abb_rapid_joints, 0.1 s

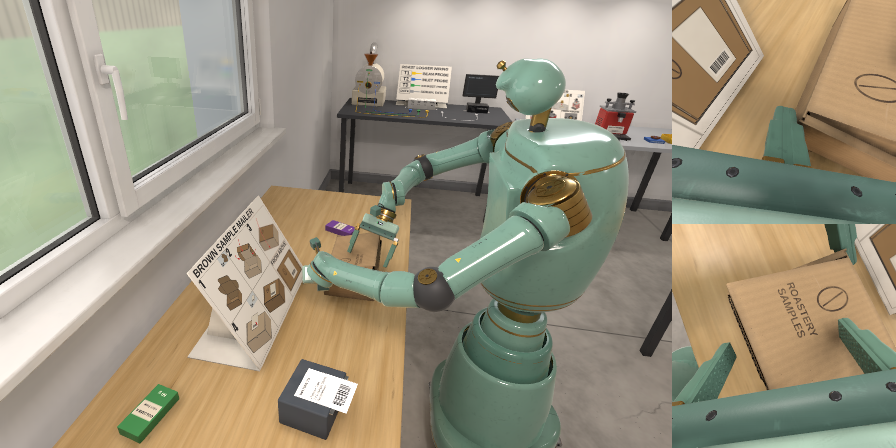R joints 67 28 -79 107 71 -69 16, 481 19 107, 27 52 -81, 96 -21 18, 108. L joints 66 30 -71 64 122 -56 -49, 612 100 63, 19 -72 -67, -96 -26 0, 0. Torso joints 286. Base. Camera 420 1069 785, 14 -87 -48, -99 -17 3
T_ROB_R: MoveAbsJ [66.7,27.6,-78.5,106.6,71.5,-69.1,15.6], vmax, fine, tool0;
T_ROB_R: g_MoveTo 108.4;
T_ROB_L: MoveAbsJ [65.9,30.0,-71.3,63.9,121.5,-56.0,-48.8], vmax, fine, tool0;
T_ROB_L: g_MoveTo 0.0;
Set_torso [285.8];
Set_base [0.0,0.0,0.0];

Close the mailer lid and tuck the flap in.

T_ROB_R: MoveAbsJ [66.7,26.8,-79.1,104.2,77.3,-69.2,14.6], vmax, fine, tool0;
T_ROB_R: g_MoveTo 108.0;
T_ROB_L: MoveAbsJ [65.9,29.9,-71.3,63.8,121.6,-56.1,-48.9], vmax, fine, tool0;
Set_base [0.0,0.1,0.0];
